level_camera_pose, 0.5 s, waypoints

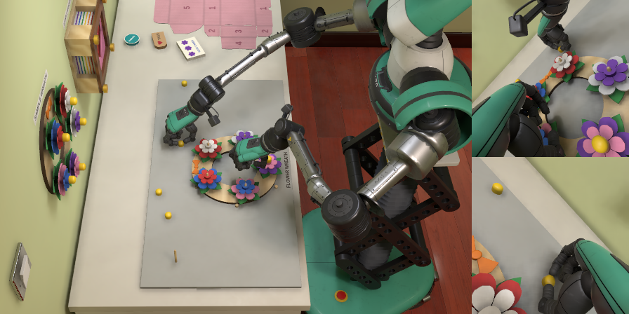R -135 1478 1276, 0 100 -1, -96 0 -27, 6, tips 17 30 106, 18 60 108, 6 44 74, -10 40 66, -22 39 59. L 70 1417 1144, 0 100 0, 98 0 -21, 16, tips 17 -25 107, 17 -68 108, 6 -43 74, -10 -40 66, -21 -39 60. Base. Camera 1491, 2 77 64, 100 -2 0
R466870569500600499404500473006t500500500i500500500m500500500r500500500l500500500 L518854536500600500598500479016t500500500i500500500m500500500r500500500l500500500 B500500500

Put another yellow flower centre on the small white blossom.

R466870569500600499404500473004t500502499i500498499m500500495r500501497l501501497 L491858520500600499599500483016m500500499r499500499l501500500
